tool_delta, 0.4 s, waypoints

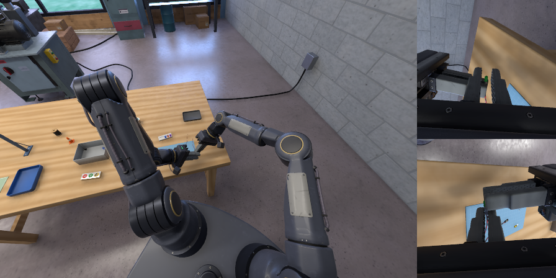R -57 668 419, -57 78 -25, -71 -63 -31, 4. L -60 667 391, 78 53 34, -45 85 -29, 13. Camera 1534, 0 80 60, 100 0 0

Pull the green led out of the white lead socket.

R500500500500500500496 L500500503501500499500
